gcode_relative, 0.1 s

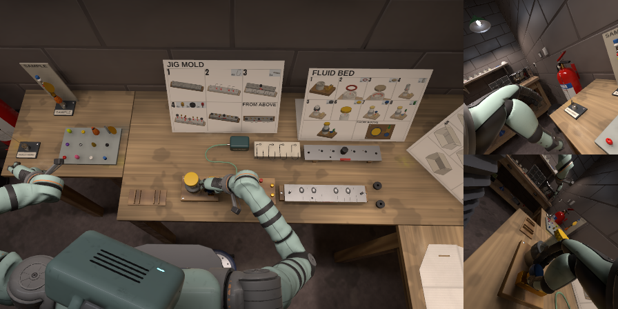R 360 -100 67, 6 16 -99, 29 94 17, 20, tips 13 22 104, 21 54 105, 6 55 105. L 389 474 186, 42 27 -87, -14 -93 -35, 72, tips 13 3 105, 19 -82 106, 5 -82 105. Base. Camera 43 -186 1187, 38 1 -93, 1 -100 0

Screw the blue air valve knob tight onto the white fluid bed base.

T1 G91 G1 X0.2 Y-0.7 Z-2.2 A0.0 B0.0 C0.0 S4.9
